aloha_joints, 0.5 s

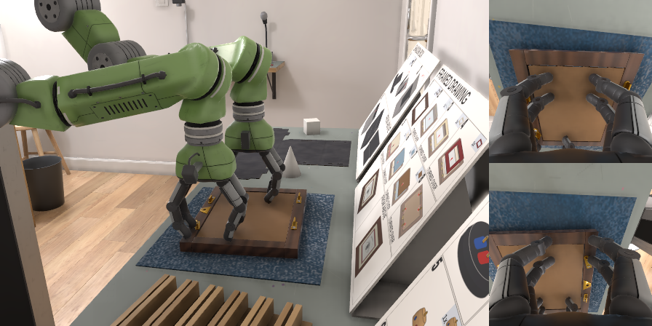R joints -19 -4 38 65 137 123 -29, 475 -63 34, 0 0 -100, -100 -8 0, 54, tips 19 -35 146, 18 35 146, -18 36 146, -18 -35 147. L joints -13 2 31 65 42 -122 -120, 505 100 31, 0 0 -100, 100 8 0, 53, tips 18 35 146, 18 -34 146, -18 -35 146, -18 35 146. Torso joints 737. Base. Camera 725 -710 383, -26 91 -33, 96 26 -4
[-0.226, 0.033, 0.549, 1.140, 0.738, -2.133, -2.095, 0.42, 0.018, 0.035, 0.146, 0.018, -0.034, 0.146, -0.018, -0.035, 0.146, -0.018, 0.035, 0.146, -0.330, -0.074, 0.663, 1.139, 2.392, 2.152, -0.502, 0.42, 0.019, -0.035, 0.146, 0.018, 0.035, 0.146, -0.018, 0.036, 0.146, -0.018, -0.035, 0.147, 0.737, 0.000, 0.000, 0.000]

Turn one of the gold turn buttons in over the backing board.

[-0.225, 0.026, 0.547, 1.144, 0.734, -2.128, -2.100, 0.43, 0.019, 0.036, 0.147, 0.018, -0.035, 0.146, -0.018, -0.035, 0.146, -0.018, 0.035, 0.146, -0.343, 0.016, 0.624, 1.073, 2.408, 2.123, -0.472, 0.43, 0.019, -0.034, 0.146, 0.018, 0.034, 0.146, -0.018, 0.035, 0.146, -0.018, -0.034, 0.146, 0.737, 0.000, 0.000, 0.000]
